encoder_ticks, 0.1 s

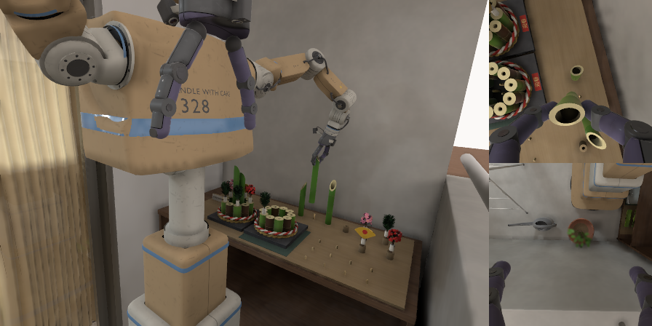R joints 141 34 -109 114 -84 42 75, 324 -248 535, 0 0 -100, 0 100 0, 126, tips 0 -74 146, 0 74 147. L joints -27 114 -28 82 -57 25 -14, 116 689 301, -34 6 -94, 18 98 -1, 21, tips 0 18 145, 0 -19 146. Torso joints 674. Base. Camera 533 -480 560, -56 80 -23, 81 59 5
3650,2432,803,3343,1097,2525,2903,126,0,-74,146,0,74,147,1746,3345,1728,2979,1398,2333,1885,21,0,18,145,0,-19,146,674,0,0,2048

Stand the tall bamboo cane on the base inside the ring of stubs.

3650,2432,803,3344,1097,2525,2903,126,0,-74,146,0,74,147,1742,3337,1746,2949,1360,2371,1953,6,0,-2,136,0,11,132,674,0,0,2048
